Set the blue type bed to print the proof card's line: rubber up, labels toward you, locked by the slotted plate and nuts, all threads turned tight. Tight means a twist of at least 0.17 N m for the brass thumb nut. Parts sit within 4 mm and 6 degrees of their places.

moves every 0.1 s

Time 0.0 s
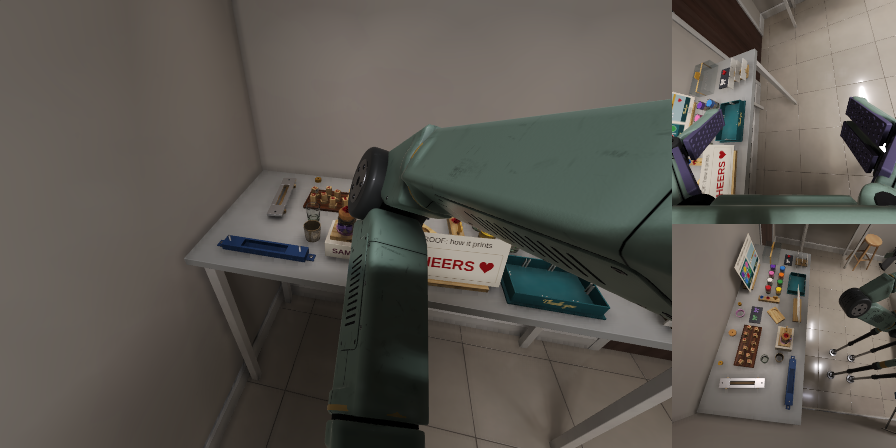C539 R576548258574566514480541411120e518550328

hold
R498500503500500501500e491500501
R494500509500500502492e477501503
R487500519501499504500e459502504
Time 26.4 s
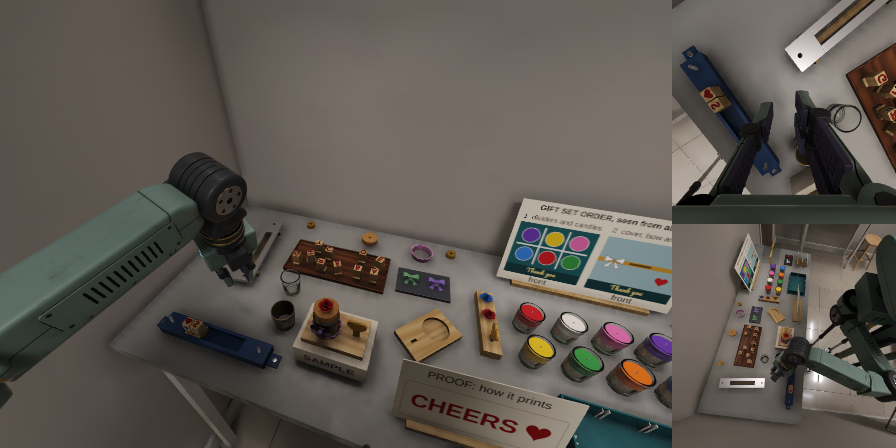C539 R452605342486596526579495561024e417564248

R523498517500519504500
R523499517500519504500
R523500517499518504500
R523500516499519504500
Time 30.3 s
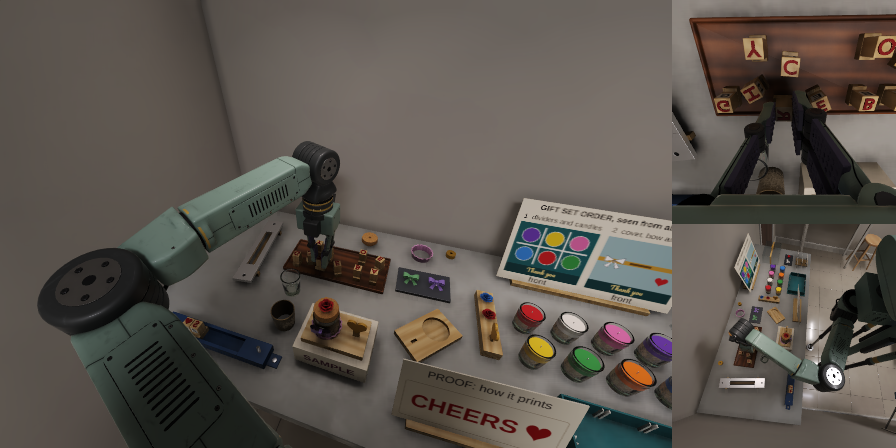C539 R490620369500600500595500468018e435569299

R495464496505496501500
R490465493509492502500
R486474490511489502500
R483480487512486501500
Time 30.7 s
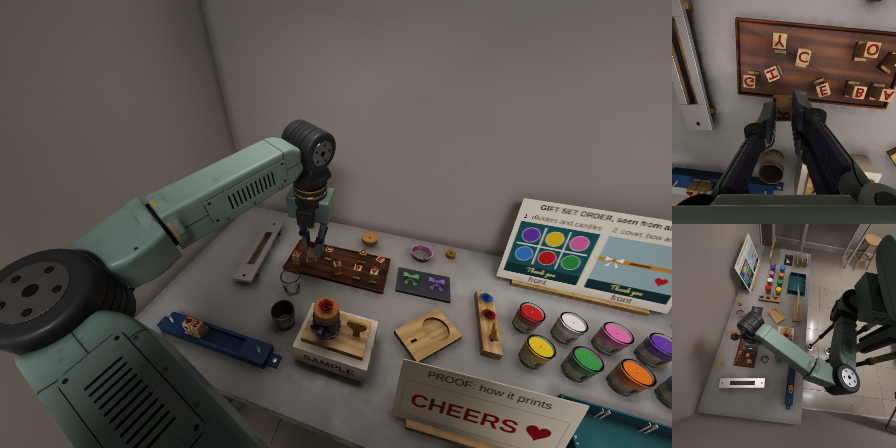C539 R486607366497599514598506481018e431562291

R482482486512484500500
R481485484509483499500
R479488484507483499500
R478491483506483498500
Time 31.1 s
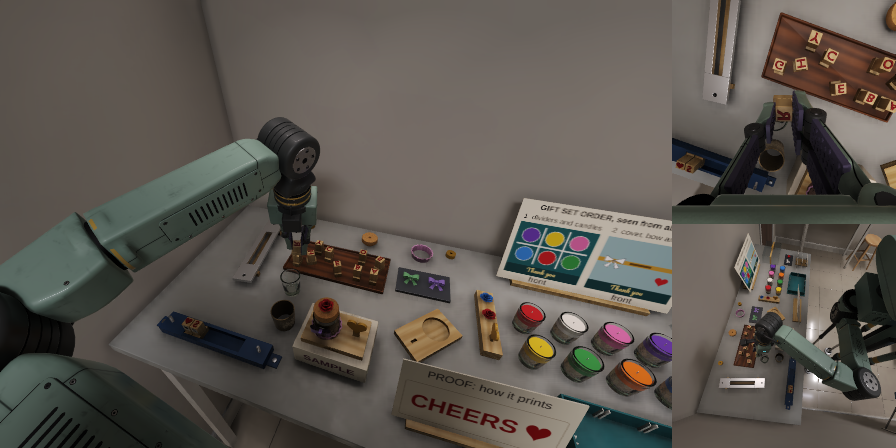C539 R478601359493596526600506506018e425559278

R478493482505482498500
R479494482504482497500
R478495482503482497500
R478497482502482497500
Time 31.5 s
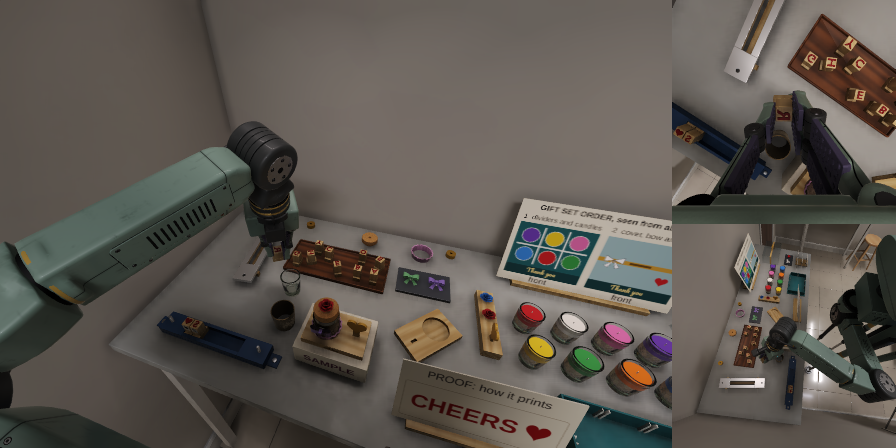C539 R469599352490595529595500531018e421558265

R478499482502482497500
R478499482501481497500
R478500482501482496500
R477501481500482496500e496505477
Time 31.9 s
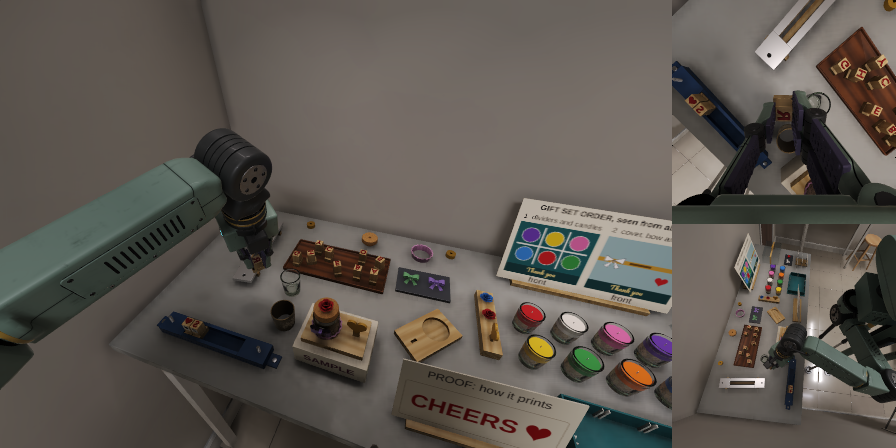C539 R459599344487595528583495555018e419558254

R477502481500482496500
R478503481499482496500
R479505482498482495500
R478506482497482495500
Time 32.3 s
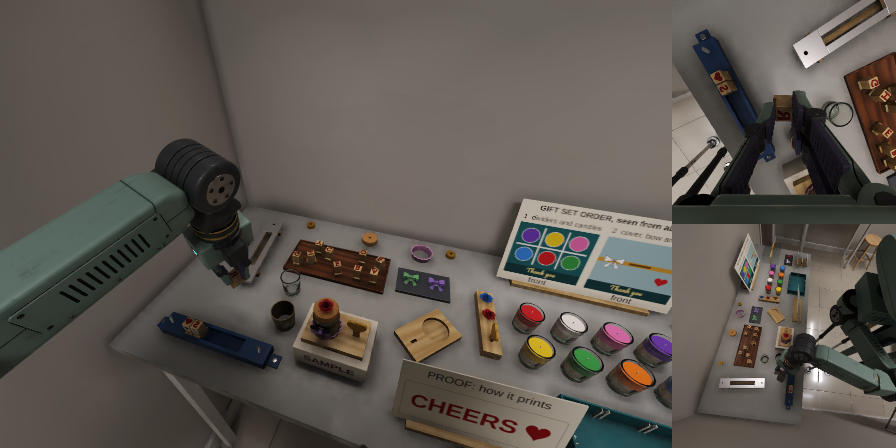C539 R450600337487596523566491575018e418561245

R478508481497482495500
R478510481495483494500
R479512482494483493500
R480514483492484492500
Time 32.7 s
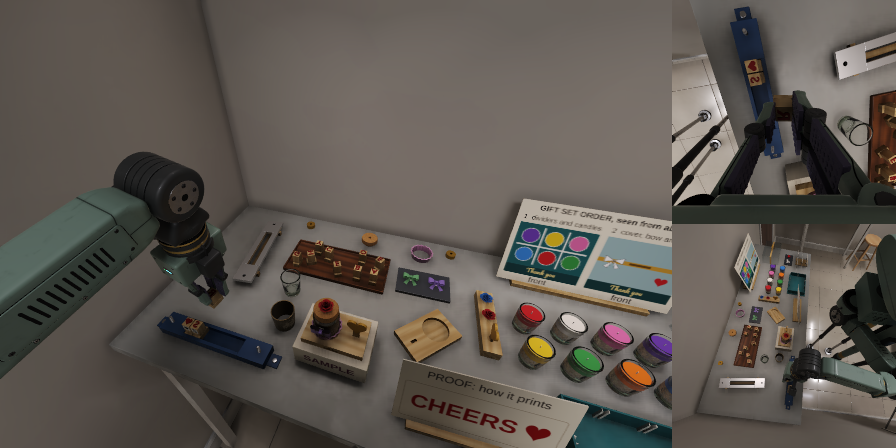C539 R441605329491599514544491589018e418562237

R482518483490486492500e497516496
R486523487490490493500e496520501
R491528491492493495500
R495526495495496497500
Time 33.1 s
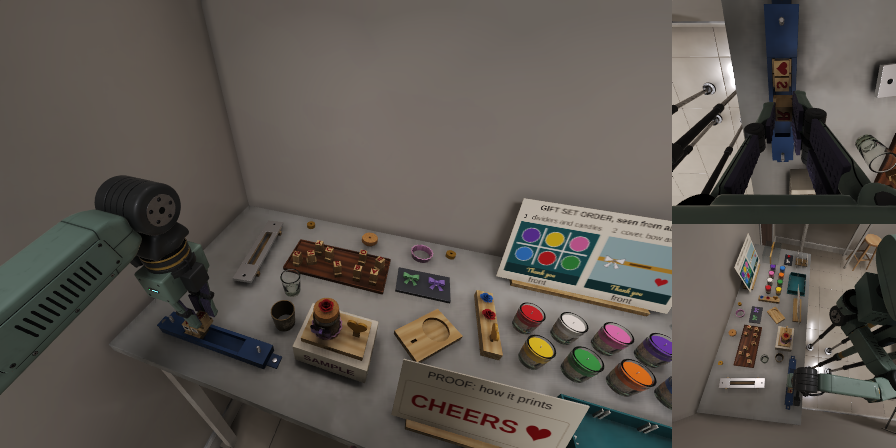C539 R436615324500600501531499595018e417569236

R499518498
R500509500
hold
hold
hold
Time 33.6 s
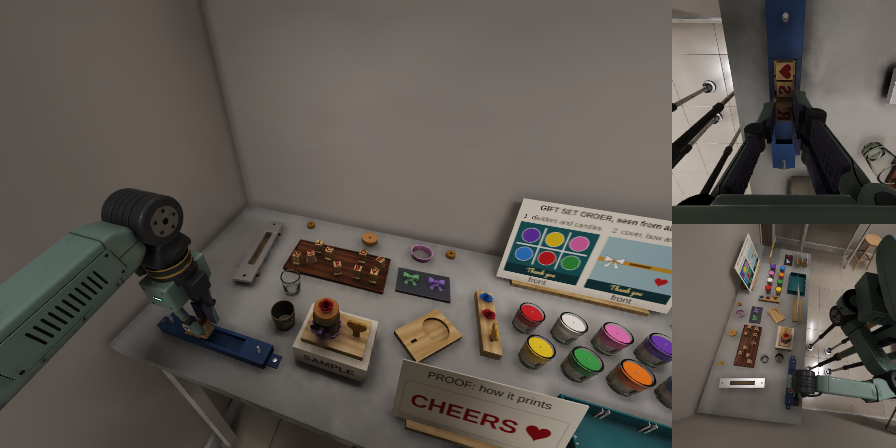C539 R436618324500600500531500595018e416571236

R500503501
R499507501
R499509501
R499509501
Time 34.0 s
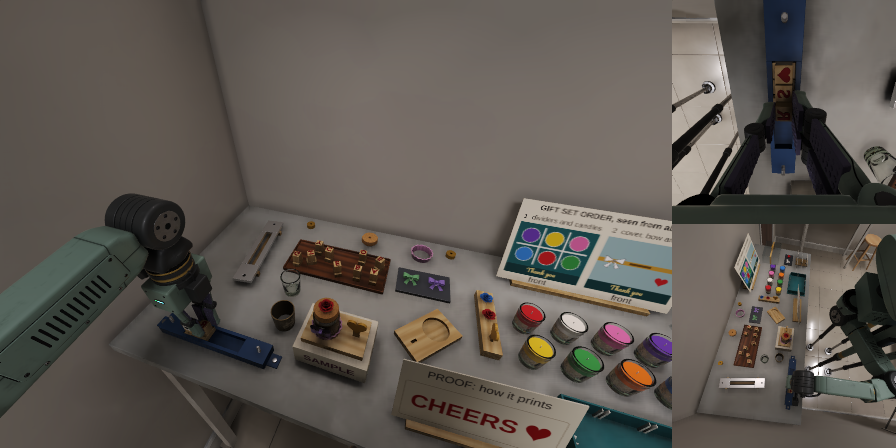C539 R436621324500600500531500595018e416572237

R499508501
R499507500
hold
hold
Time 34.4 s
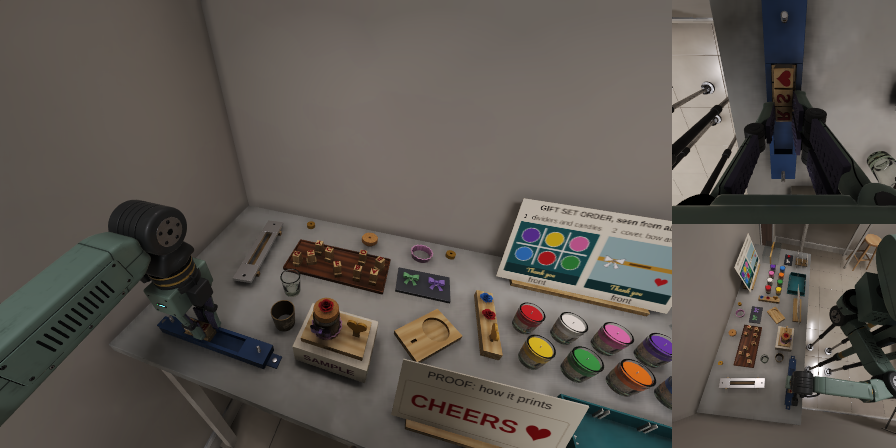C539 R435623324500600500531500595018e416574236

hold
R500500500500500500506
hold
hold
hold
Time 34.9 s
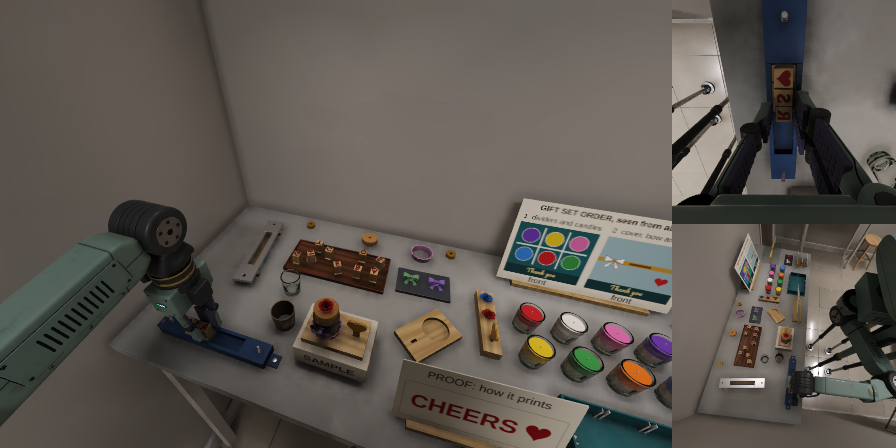C539 R435623324500600500531500595024e416574236

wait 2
R500494500
R501486501501500501500
R509478506505501503500
R520473511509502506500
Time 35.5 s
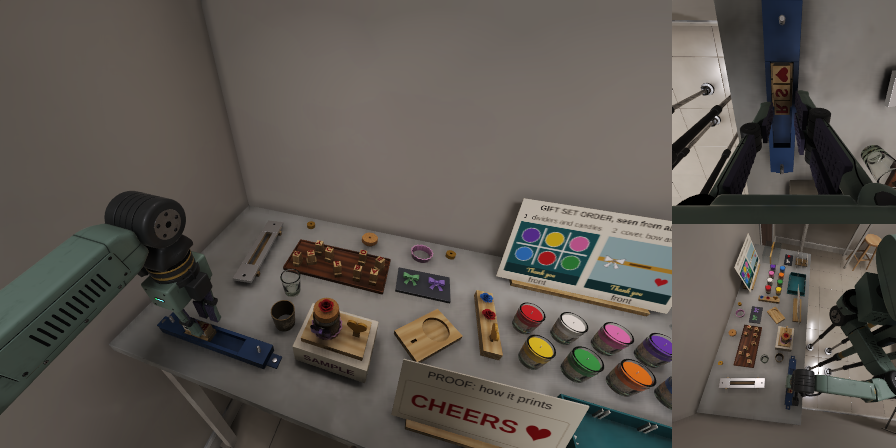C539 R437618325498600503531498595024e416571236

R531473517512504508500
R539476522513505508500
R546481525511506506500
R548486525509507503500
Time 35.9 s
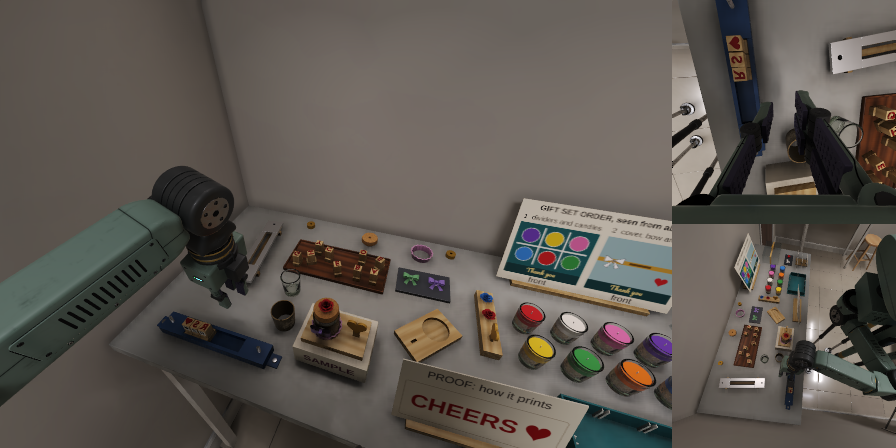C539 R450609332489598519537487592024e417564243

R549491525506508501500
R550494525504508500500
R550497526503508499500
R550499526502508498500e510498548
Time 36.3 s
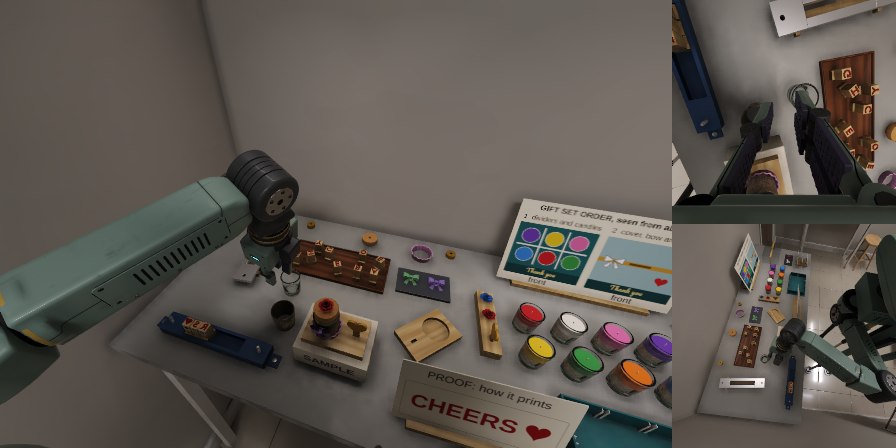C539 R473605344490596528549480585024e420560260

R550500526501508498500
R551500526501509498500
R549501525501508498500
R549502525499508498500
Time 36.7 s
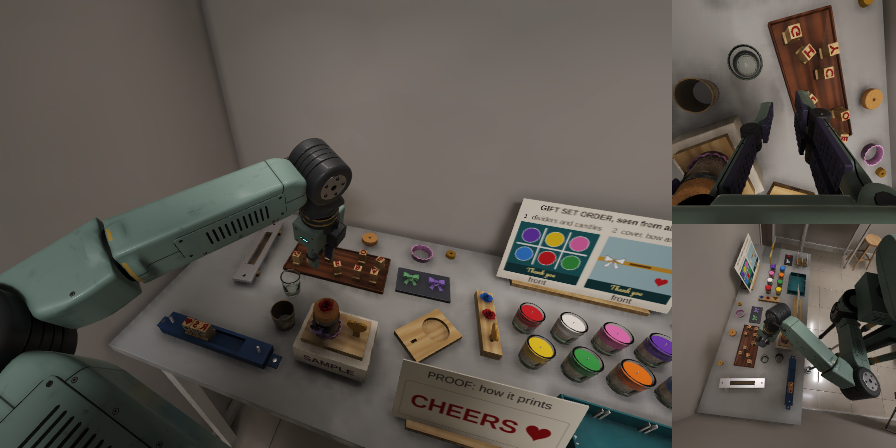C539 R494605355496595529558478579024e426558281

R550505525496508498500
R550508525494507499500
R549511524490506499500
R546513522486505499500
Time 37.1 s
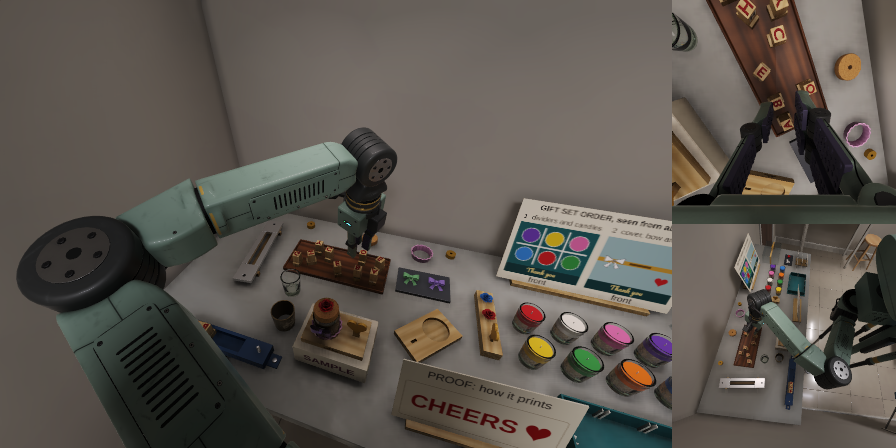C539 R514608365500598520565485574024e440557302

R539516518484504500500
R530517513485503500500
R516517507491502500500
R506515503
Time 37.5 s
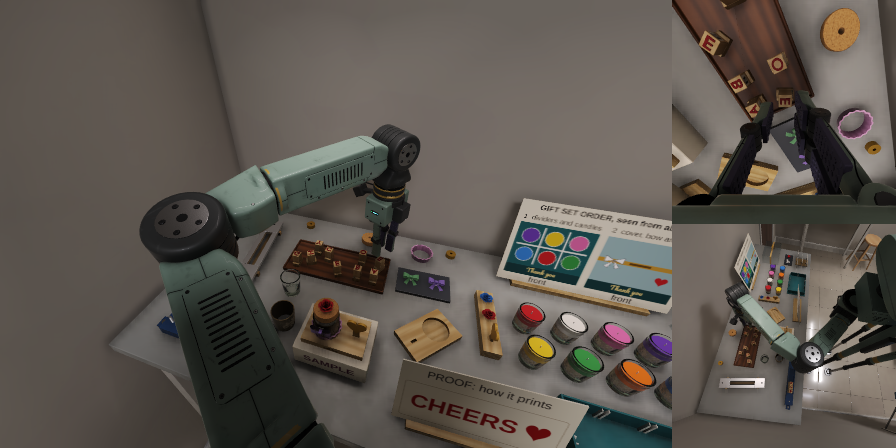C539 R527615371500600500569500573024e455561316

R500509501500500500500
hold
hold
hold
R500507499500499500500
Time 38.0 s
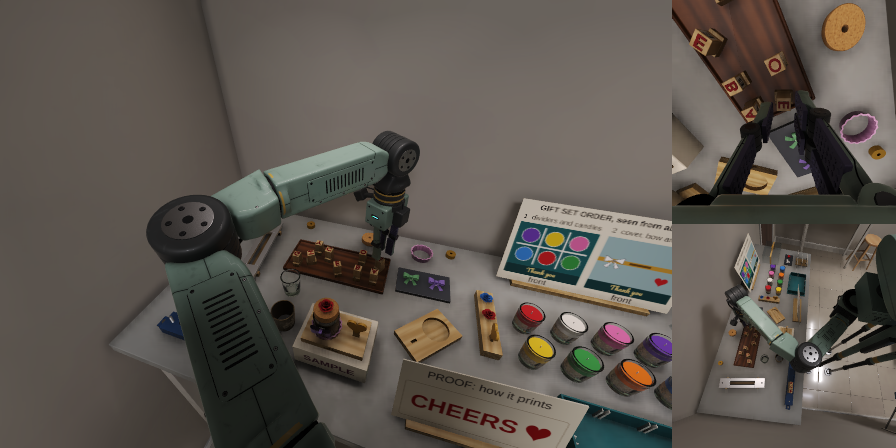C539 R527617371500600500569500573024e455562317

R500514499
R500517500
R499515500
R500510499
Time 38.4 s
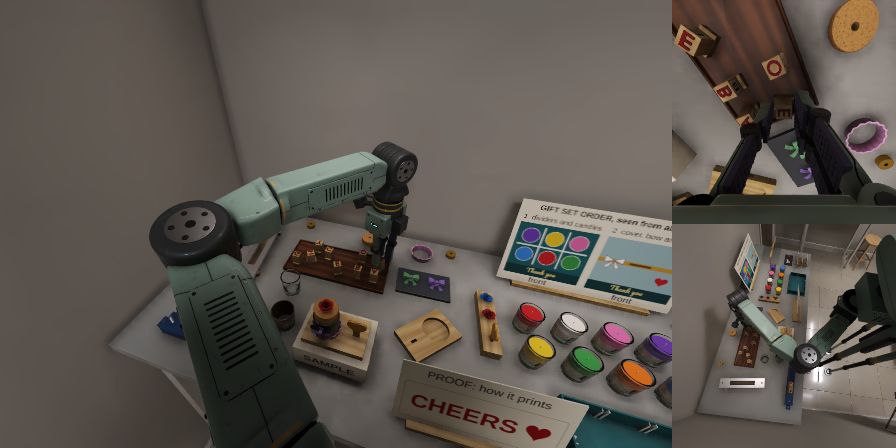C539 R527623371500600500568500573024e455565317

hold
hold
R500499500500500500492
hold
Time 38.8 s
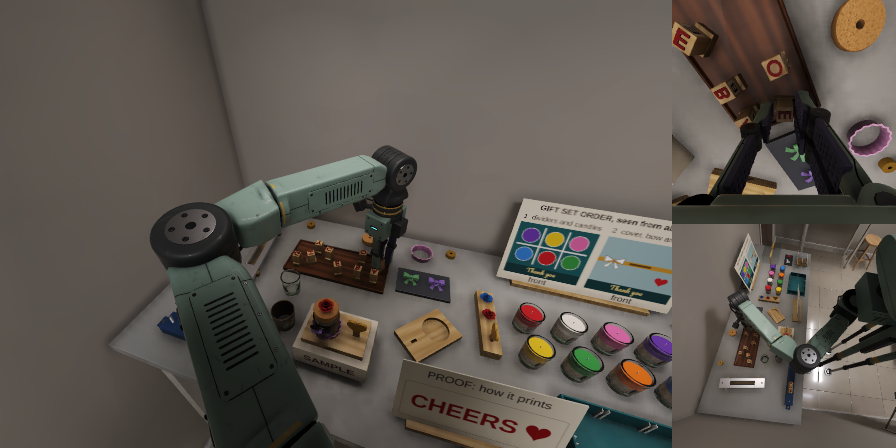C539 R527624371500600500568500573022e455565317

hold
hold
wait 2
R500493500
R499485500501500500500
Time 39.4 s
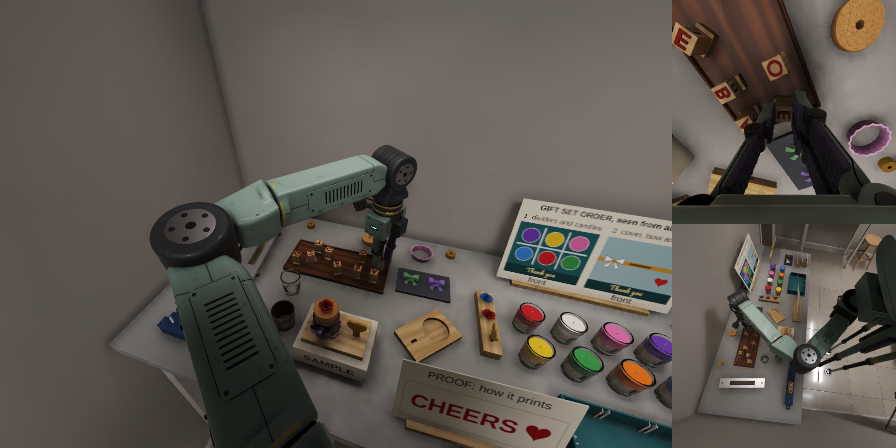C539 R527624371500600500568500573018e455565317

R497472499502502500500
R494463497504505500500e494487492
R490464495507510500500e487487486
R485470493509514501500
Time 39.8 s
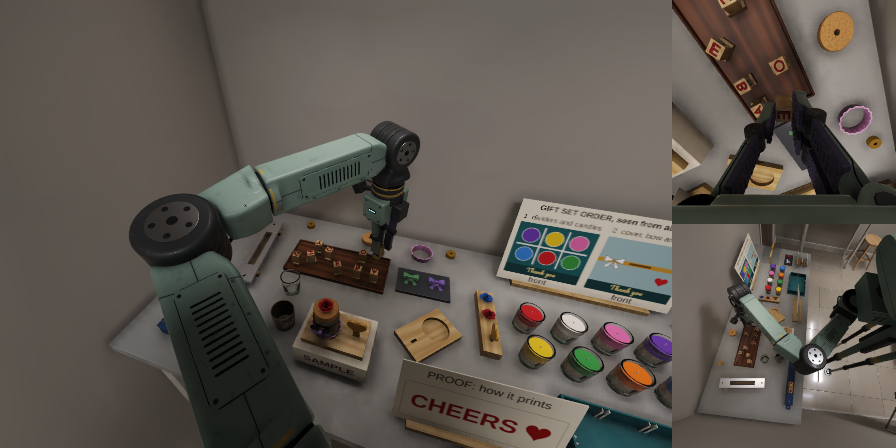C539 R525610370501600506573496568018e452559313

R482476491509516502500
R481479490509517502500
R481481490508518503500
R481483490507518504500
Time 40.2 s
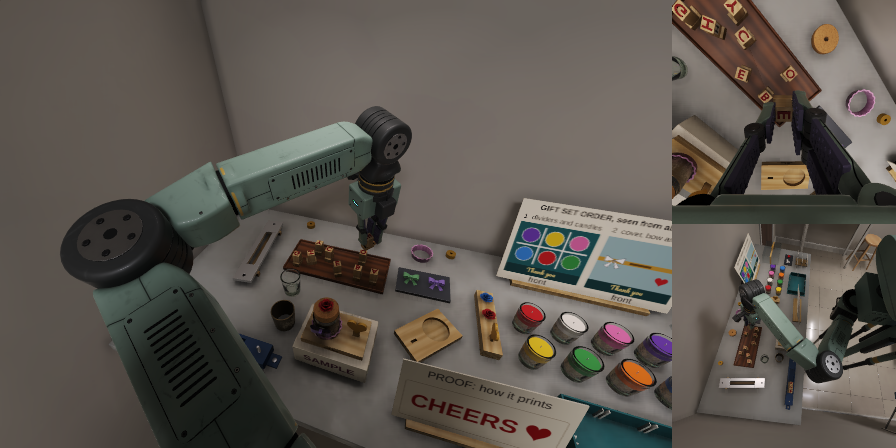C539 R517601366500598519588490547018e443556304

R480486489505518504500
R479487489504518505500
R479489489504518506500
R479490489503519506500
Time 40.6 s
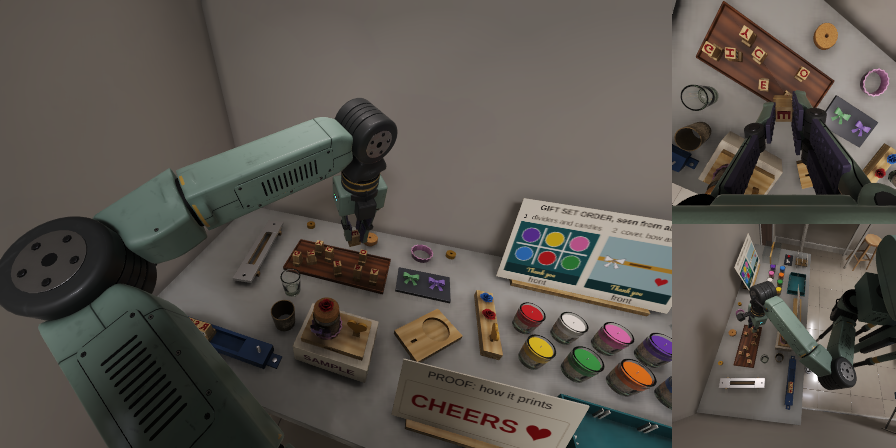C539 R510596362500597525596493526018e436555295

R478492488502519507500
R478493489502518507500
R478495488501518507500
R478496488500518507500
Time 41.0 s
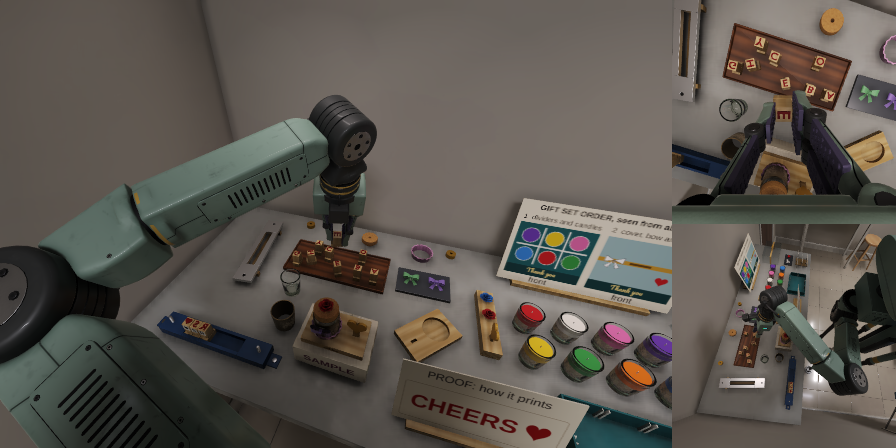C539 R499592356498595530600504495018e430557287

R479498488500518508500
R479499488499518508500
R478499488498519508500
R478499489498518507500
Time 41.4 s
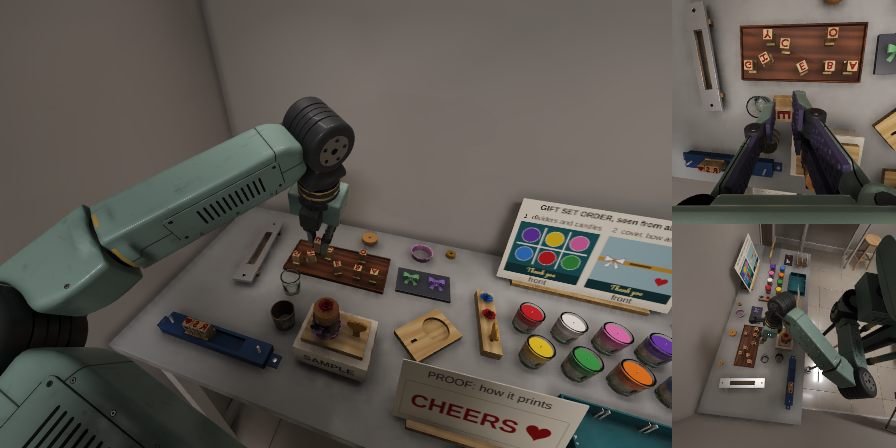C539 R490591351495595530594514469018e425559279

R478500488498518508500e492496477
R478500488498518508500e493491474
R478500488498518508500
R478500488497518507500
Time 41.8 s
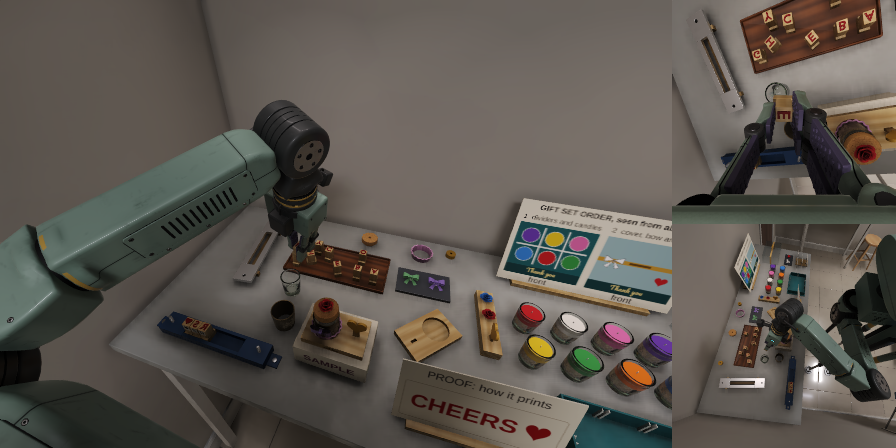C539 R481591346492595529581523445018e422558270

R478501488497519507500e493504479
R479500488497519507500e495493473
R478501487497519508500e496493473
R477502487496518507500
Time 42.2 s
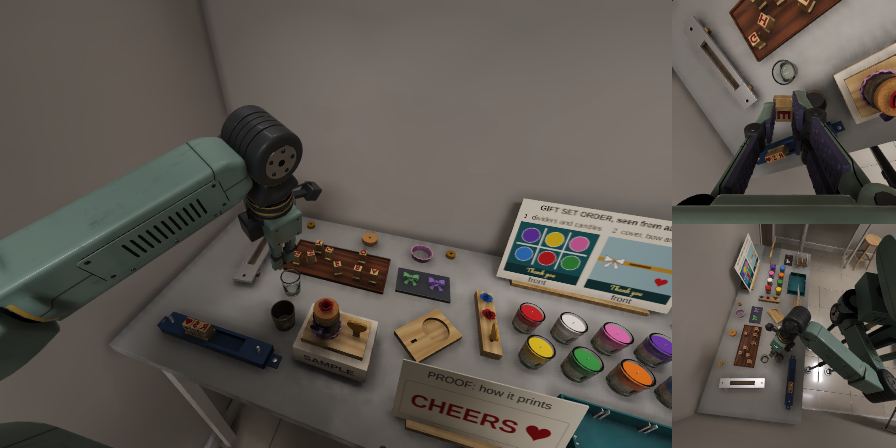C539 R472592341490596527560528425018e420558259

R478503488496518506500
R479504488496519506500e497502478
R479505488495519506500e498495474
R478506487494518505500e499498479
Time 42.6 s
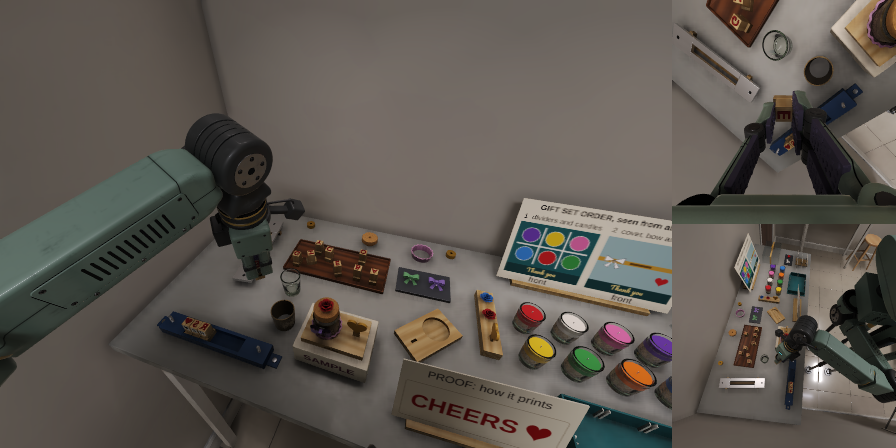C539 R463593336489596525535527410018e419559250

R478508488494518504500e497508483
R478510488494519503500e497511484
R479511488493518502500e499501480
R479513487493518502500e501498481
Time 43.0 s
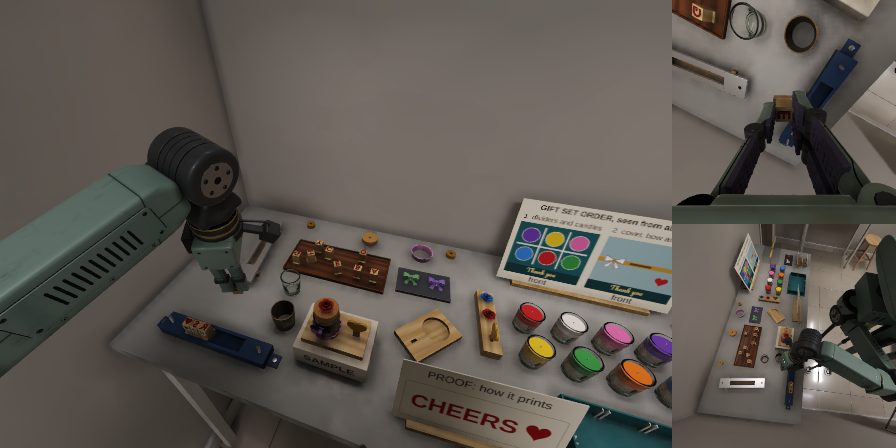C539 R454597331491598519509519402018e418561243

R479515487492518501500e499505485
R480517488492518499500e498511490
R480520489491517498500e499507491
R481522489491516497500e499508493
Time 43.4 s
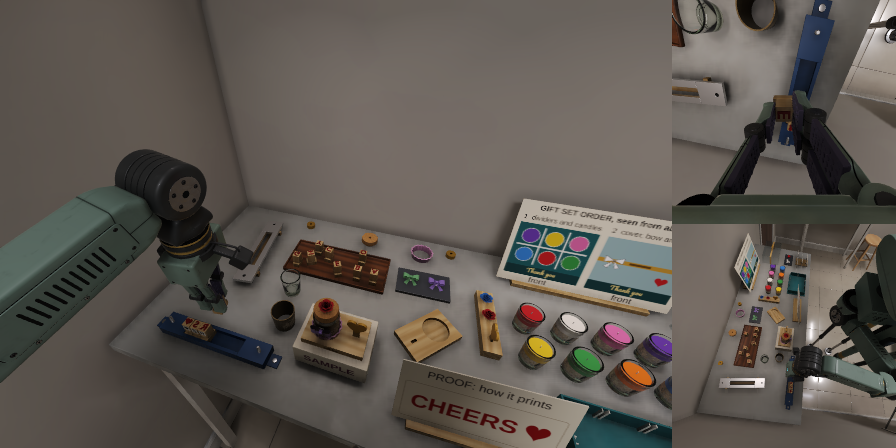C539 R445604325495599509484508402018e417564237

R484527490492513497500
R488530493494510497500
R494527496496506498500
R498520498
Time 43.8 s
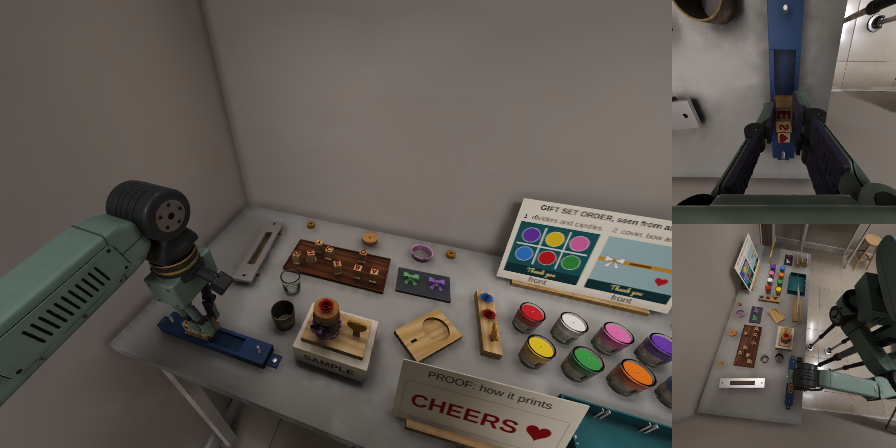C539 R440616322501600500469500405018e416570236

R500510500
hold
hold
hold
R499503501
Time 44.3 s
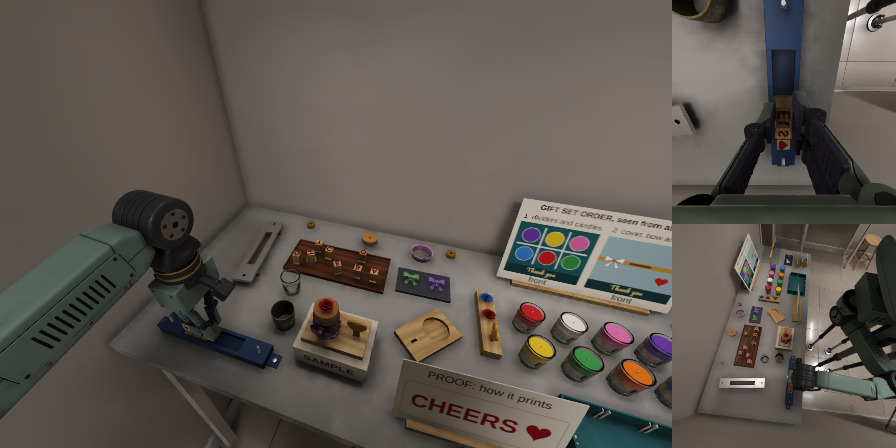C539 R440618322500600500469500405018e416571236

R498506501
R499509501
R499509501
R499508500
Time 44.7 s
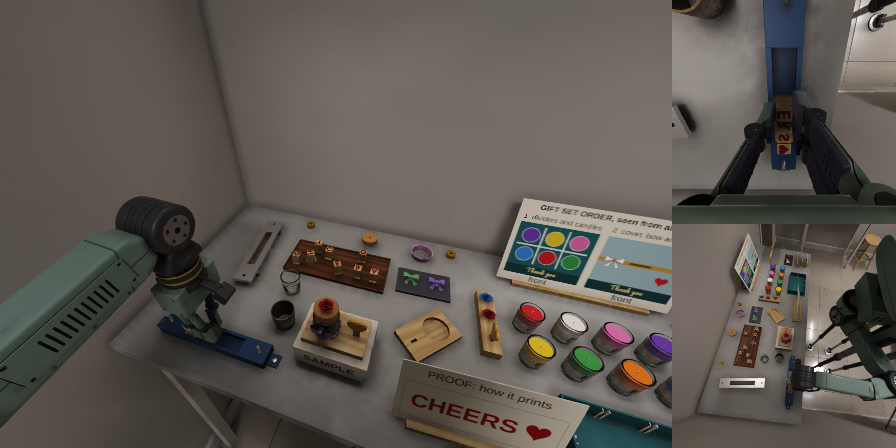C539 R440622323500600500469500405018e416573236

R499506500
hold
hold
hold
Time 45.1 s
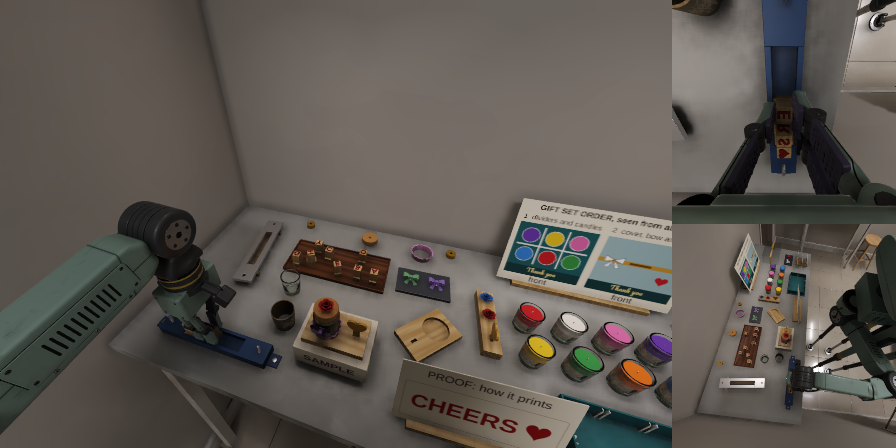C539 R439623323500600500469500405018e416574236

R500500500500500501506
hold
R500500500500500500500
hold
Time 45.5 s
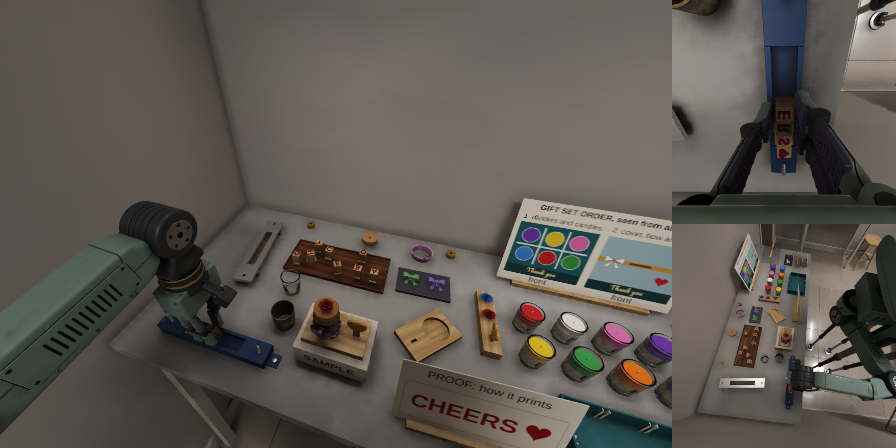C539 R439623323500600500469500405024e416574236

hold
hold
R500494500
R501486501501500501500
R506477505505498503500
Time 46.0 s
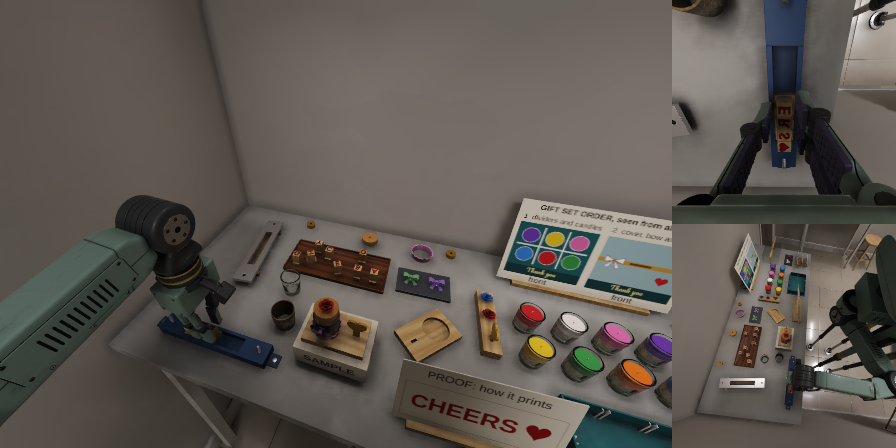C539 R440619323499600501469501405024e416572236

R514472511510497506500
R524472519513495507500
R532475525514493506500
R539481530513491503500
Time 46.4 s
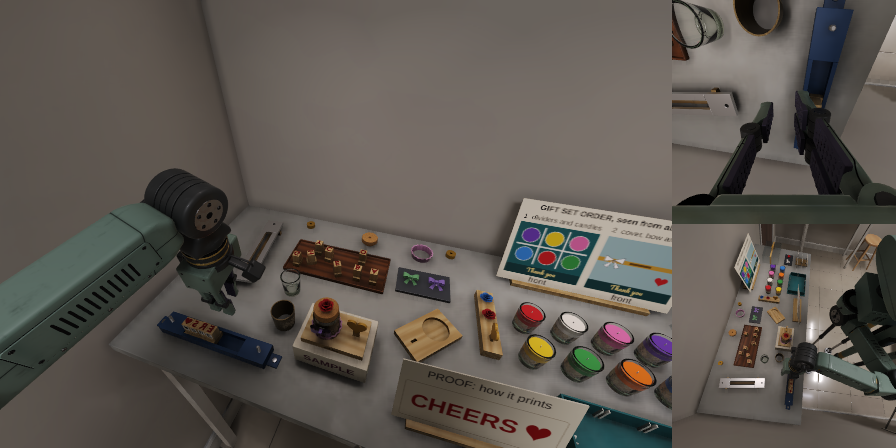C539 R450608331489598519477516404024e417566239

R543486532511490500500
R544491533509490498500
R547495534507490496500
R546499534504490493500
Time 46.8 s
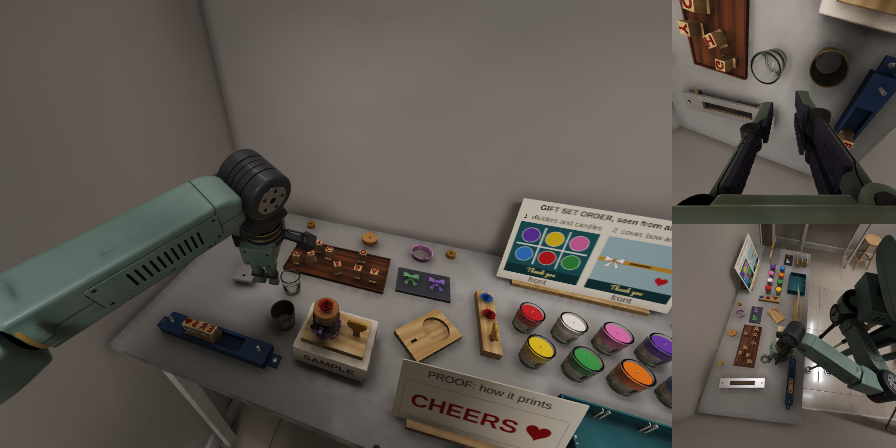C539 R469605345489595528491527404024e419560256

R546501534502490492500
R546504533499490492500
R545507532495491493500
R542511530490492494500
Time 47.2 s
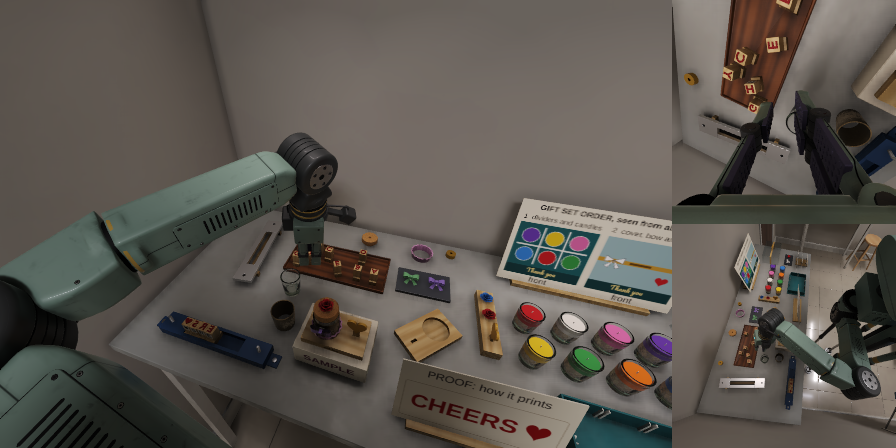C539 R488607359495597522508523403024e426557279

R539514527487492494500
R531517520485494496500
R522517514486496497500
R512517508491499498500
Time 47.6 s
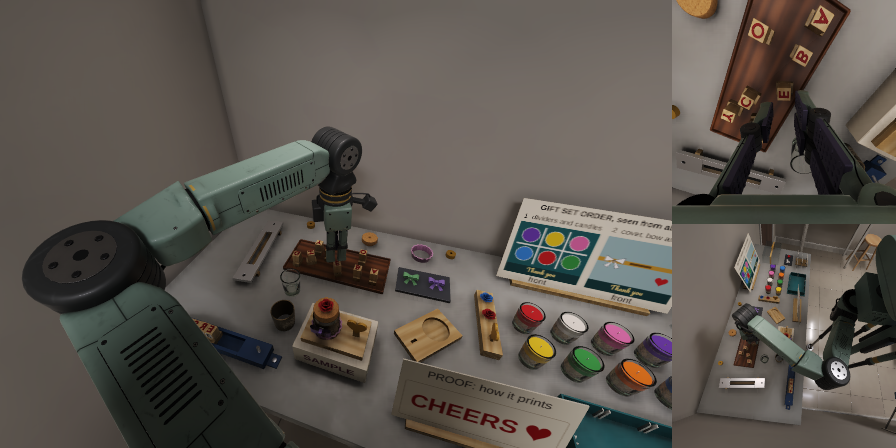C539 R500614367499600502516502401024e437559299

R504515503496500499500
R500509500
hold
hold
R500500500
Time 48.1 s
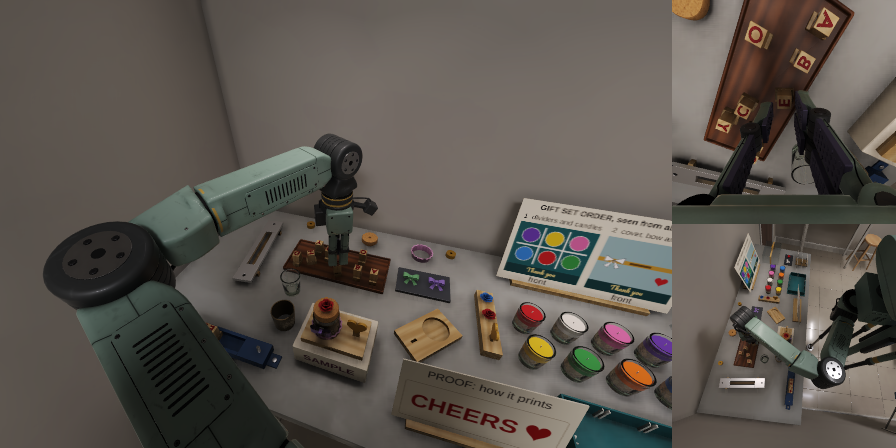C539 R500617367500600500516500401024e439561301

R500501500
R501507500
R502514500
R501517500
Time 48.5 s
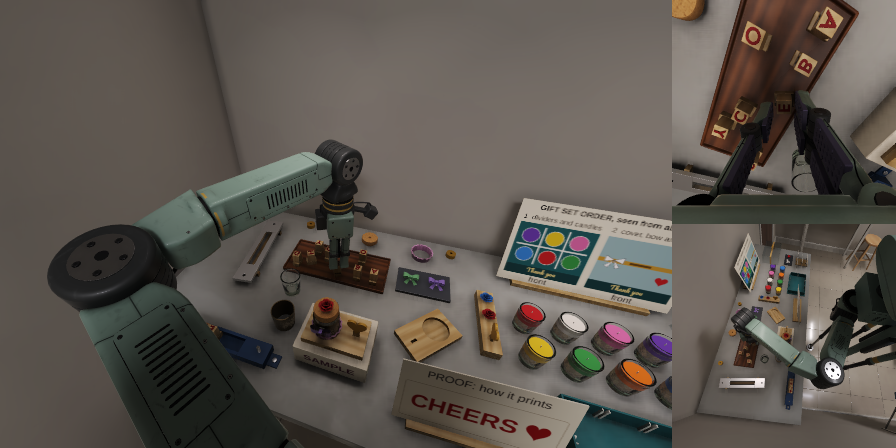C539 R501621367500600500516500401024e439563302

R500516500
R500510500
hold
hold
R500500500500500500492
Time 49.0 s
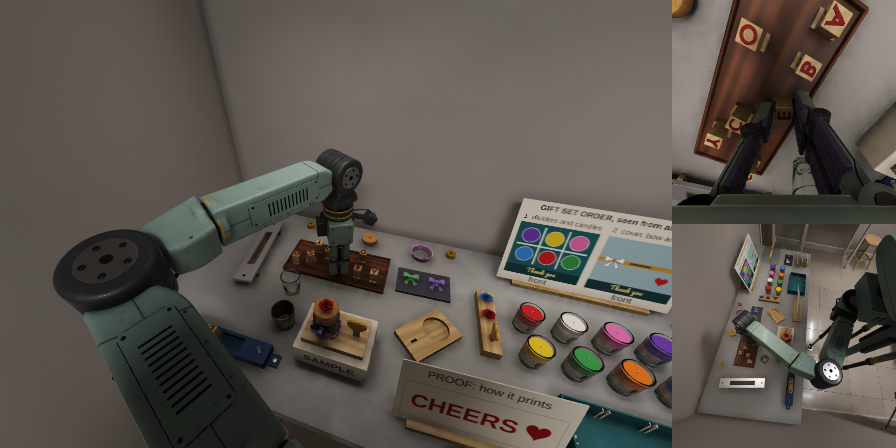C539 R501624367500600500516500401024e438565302

hold
hold
hold
hold
hold
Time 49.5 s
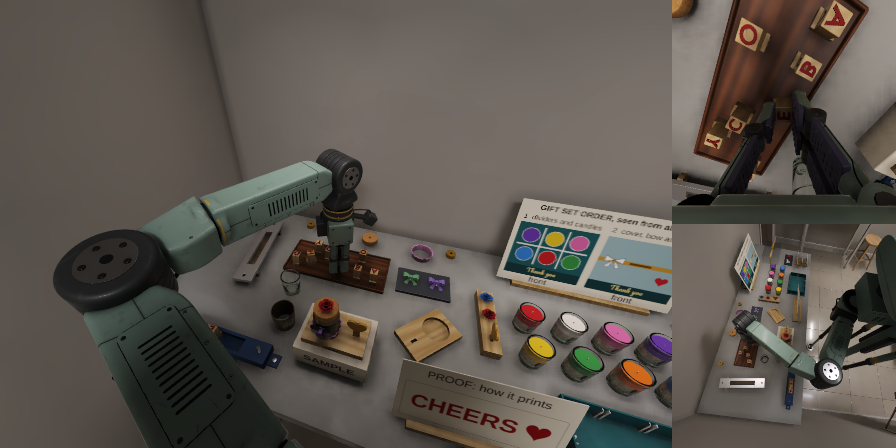C539 R501624367500600500516500401018e438565302

R500493500
R499484500
R498472498502497500500
R496465497504494500500
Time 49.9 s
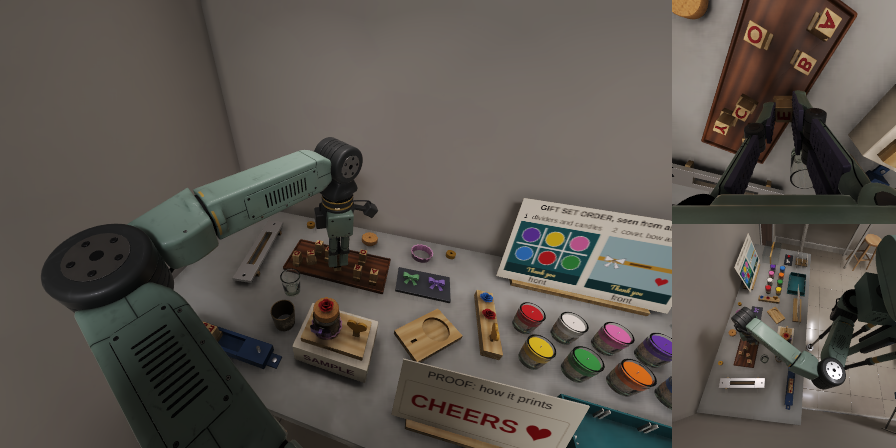C539 R500616367500600502519502402018e438562301

R492468494508490500500
R489478492510487500500
R488485491509484500500
R487486491508483499500
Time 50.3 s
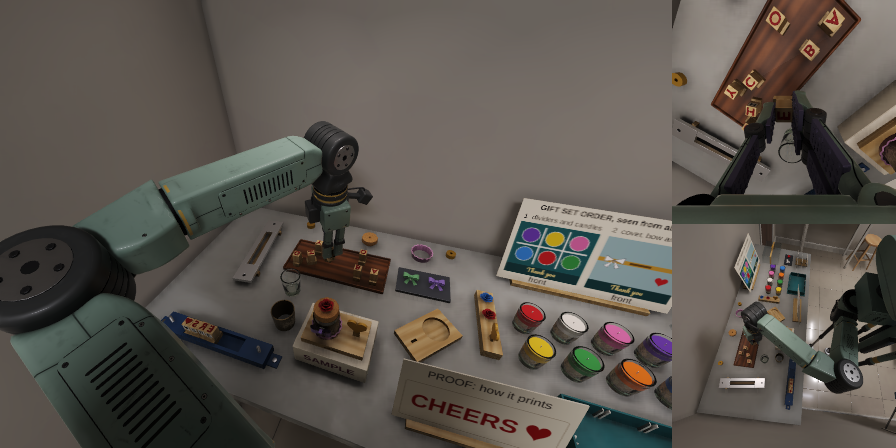C539 R496607364498599514537514408018e434555292

R487488490508482499500
R486490490507482498500
R487491490505482497500
R486492490504481497500
